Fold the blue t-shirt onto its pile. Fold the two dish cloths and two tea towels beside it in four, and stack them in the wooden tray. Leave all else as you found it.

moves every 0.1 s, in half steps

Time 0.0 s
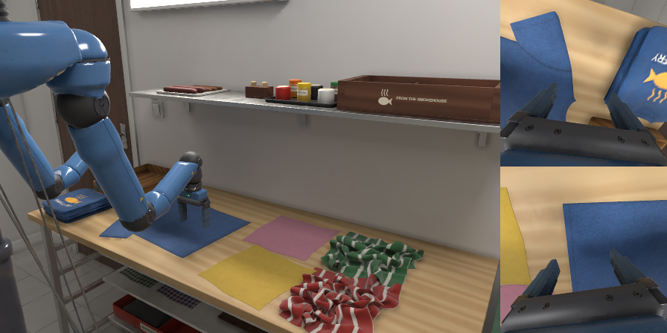C517 R447658587500600500415500553094e418615515 L350648647500600500415500553094e326614575

hold
R499500498500498500500 L501500497500504500500
R497500495500494500495 L503500492500508500495
R497500490500488500500 L503500485500514500500
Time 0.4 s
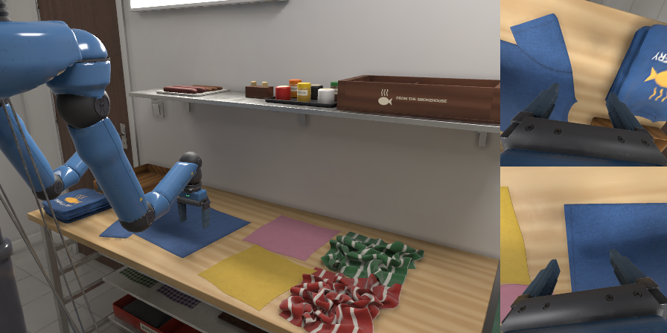C517 R447658587500600500413500550094e418616514 L350649646500600500417500556089e326614574

R496500488500482500490 L503502480500522500495
R494500485500476500500 L505504475500528500500
R495502482500472500487 L508506471500532500495
R495504482500470500500 L507510470500536500500
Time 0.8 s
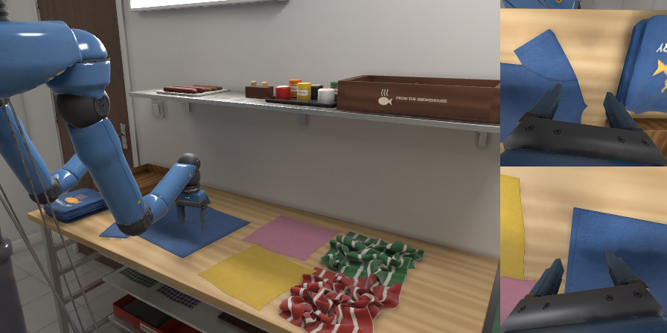C517 R446658584500600500406500535079e417617511 L351650641500600500430500571079e325616570

R494504480500470500495 L507510470500538500496
R493506481500470500500 L509510469500536500500
R494506483500470500495 L507510470500536500495
R494508485500470500500 L507514470500538500500
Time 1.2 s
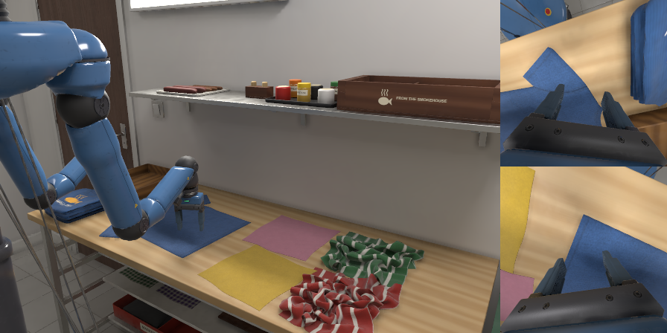C517 R444660580500600500401500512069e415618507 L353652634500600500453500588070e324618564

R494508485500470500495 L508514471500536500495
R494508485500470500500 L508516471500536500500
R494510485500470500495 L506516472500536500495
R494510485500470500500 L505518470500536500500
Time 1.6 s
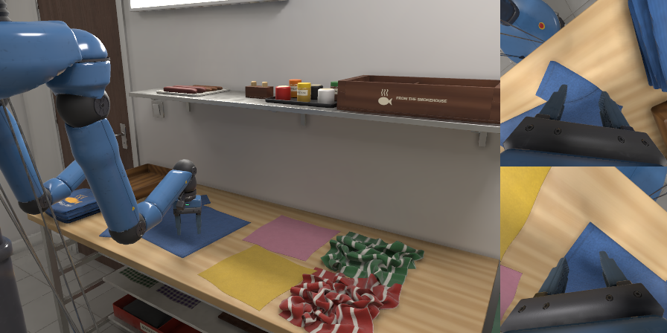C517 R443662576500600500401500486059e414619504 L355656627500600500483499599060e322620558

R495510487500470500495 L508518471500538500495
R495510487500470500500 L508518471500538500500
R494510488500470500495 L506518472500536500495
R494512488500472500500 L507520474500536500500
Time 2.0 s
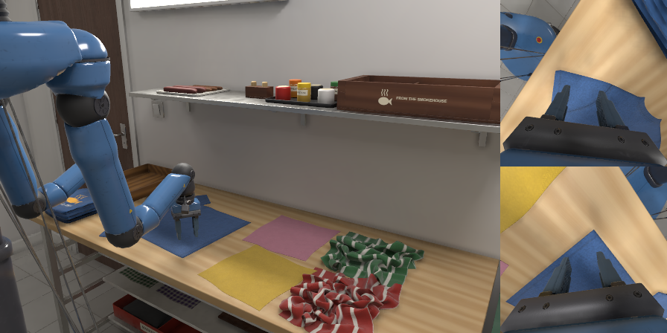C517 R442664573500600500407500463049e413620501 L356660621500600501512499599050e321621552

R494512488500470500495 L506520472498536501496
R495512489500470500500 L506520472498536501500
R495512491500470500497 L505520475499536498496
R495514489500470500500 L505522475499536498500
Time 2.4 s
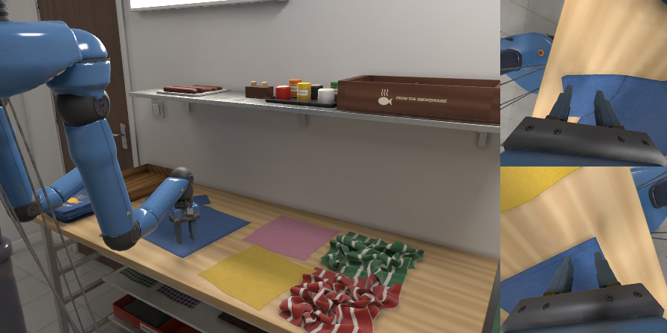C517 R441667571500600500418500442041e412621498 L357665615500600500540500592042e319622548

R493516490500470500500 L507524474500536500497
R494516492500474500500 L506524477500534500500
R497516495500478500497 L503522480500528500500
R497514495500482500500 L503518485500522500500
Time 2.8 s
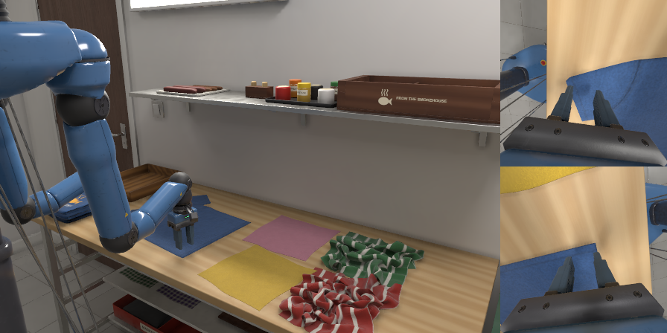C517 R440671569500600500431500428038e411621496 L359670610500600500561500580039e317622544

R498510496500486500500 L502514490500516500500
R497504499500492500500 L502508495500510500500
hold
R500500500
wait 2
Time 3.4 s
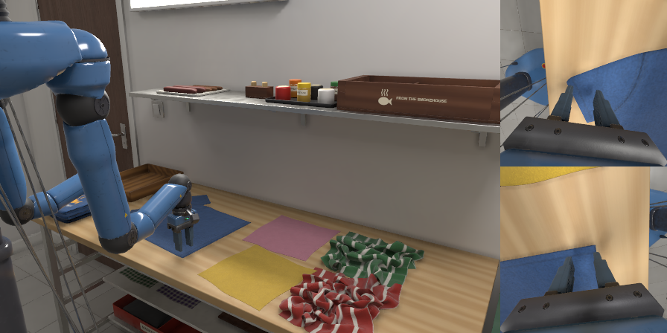C517 R439672569500600500435500424038e410621495 L359672609500600500566500575039e316622542

R500504500 L500506500
R498514501 L500514500
R498520501 L500518500
R498518501 L500518500
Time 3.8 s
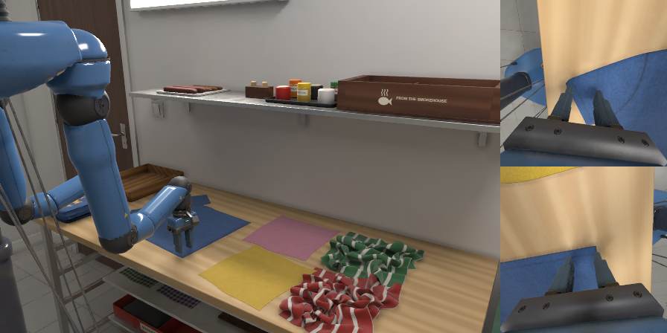C517 R439675569500600500435500424038e410621495 L359675609500600500566500576039e316622542

R498514501 L499514498
R500510500 L499512498
R500508500 L500508500
R500506500 L500506500
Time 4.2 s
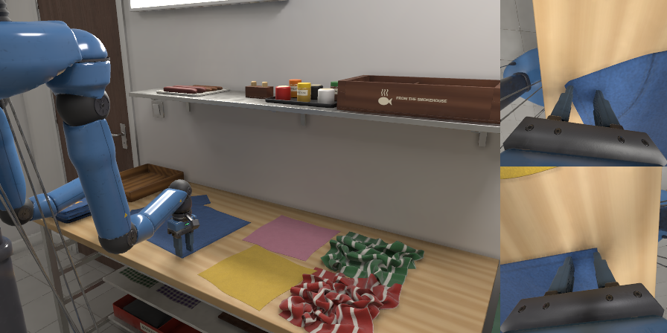C517 R439677569500600500435500424038e410621495 L359677609500600500565500576039e316622542

L500504500502500499497
R500502500
hold
L500504500498500501496
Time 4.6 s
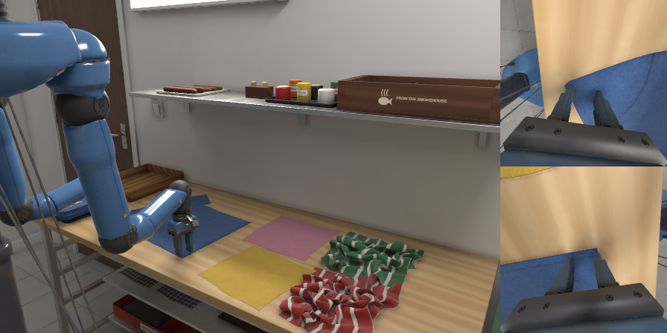C517 R439678569500600500435500424038e410621495 L359677609500600501565500576037e316622542

hold
L500502500500500500503
hold
hold
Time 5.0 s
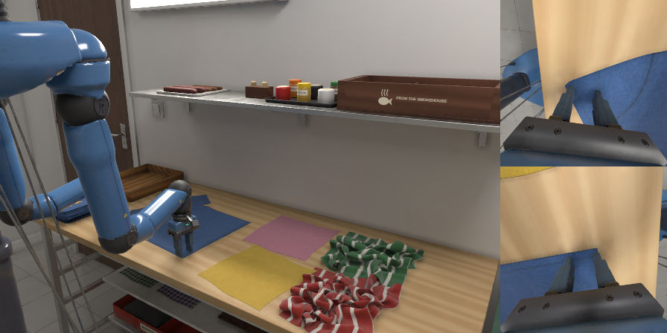C517 R439678569500600500435500424038e410621495 L359677609500600500565500576036e316622542

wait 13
R500502500500500500494 L500504500500500500493
hold
hold
L500502500500500500504
hold
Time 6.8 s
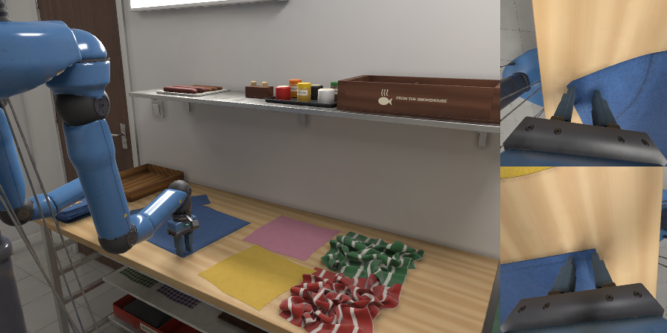C517 R439678569500600500435500424032e410621495 L359677609500600500565500576031e316622542

hold
R500502500500500500495 L498504501500500500494
hold
L500502500
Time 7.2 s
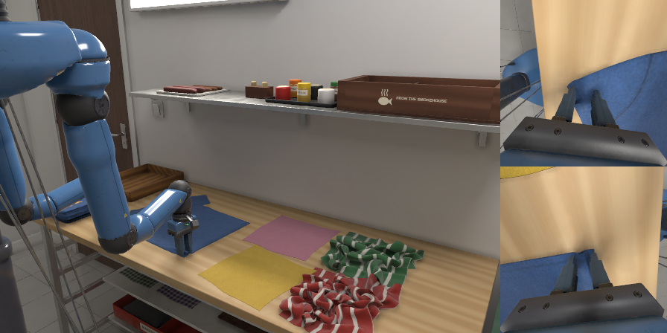C517 R439678569500600500435501424027e410621495 L359677609500600500565500576026e316622542

hold
R499502498500500500494 L500504500500500500495
hold
hold
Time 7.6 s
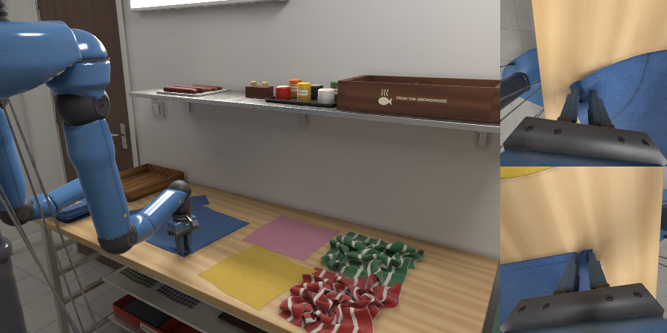C517 R439678569501600501435501424021e410621494 L359677609500600500565500576022e316622542

R500502500
R500502500498500501494 L500502500500500500494
hold
hold
hold
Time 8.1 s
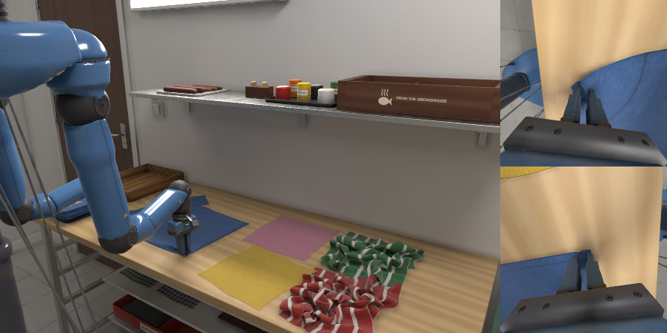C517 R439678569500600500435500424015e410621495 L359677609500600500566500576016e316622542

R500502500500500500495 L500504500500500500495
hold
hold
hold
